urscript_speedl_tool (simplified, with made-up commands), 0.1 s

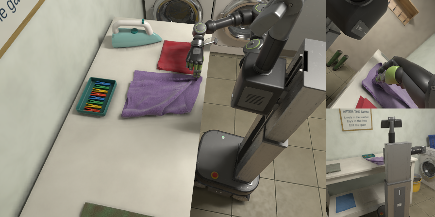R 138 890 772, -8 89 -45, -16 -45 -88, 1, tips 17 45 113, 25 67 113, 7 57 117, -12 48 55, -26 45 51. Camera 1560, -3 84 54, 100 3 0

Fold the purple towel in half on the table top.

speedl(in_tool([0.033, -0.033, 0.018, -0.29, -0.02, -0.02]), a=5)
rq_move(255)
set_thumb([0.000, 0.000, 0.000])
set_index([0.000, 0.000, 0.000])
set_middle([0.000, 0.000, 0.000])
set_ring([0.000, 0.000, 0.000])
set_little([0.000, 0.000, 0.000])
